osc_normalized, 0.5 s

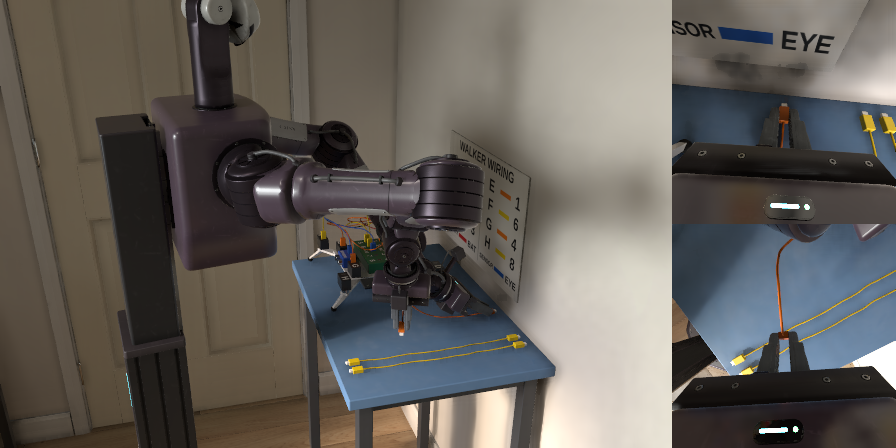R 378 -135 82, 13 20 -97, 83 -56 0, 12. L 636 -61 15, 83 -11 -55, -13 -99 0, 12. Base. Camera -170 -1166 789, 34 86 -38, 93 -37 -2

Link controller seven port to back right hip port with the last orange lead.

[0.000, 0.000, 0.000, 0.000, 0.000, 0.000, 1.00, -0.132, 0.090, 0.336, 0.014, 0.147, 0.090, 1.00, 0.000, 0.000, 0.000]
